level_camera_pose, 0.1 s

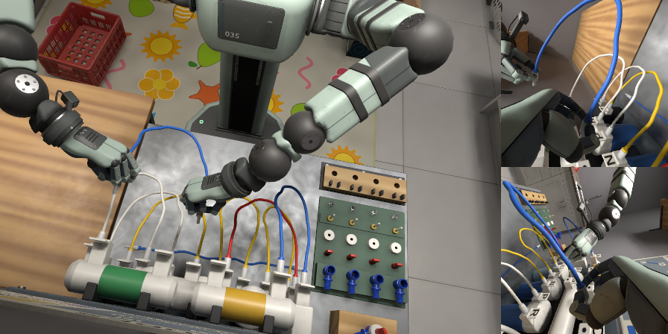R -168 604 221, 16 86 -48, 96 -26 -14, 2, tips 15 28 90, 16 48 92, 5 38 52, -8 36 47. L -34 685 196, -14 90 -41, 98 8 -16, 2, tips 15 -28 90, 15 -48 92, 6 -38 53, -8 -36 46. Base. Camera 956, 9 91 40, 100 -10 0
R458651305516586452596474486002t500500500i500500500m500500500r500500500 L492671299486590459598508484002t500500500i500500500m500500500r500500500 B500500500

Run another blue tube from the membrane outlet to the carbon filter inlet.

R458651306516586452596474486000t501507497i501493496 L492671300486590458598508484000t501492497i501507496 B515499500
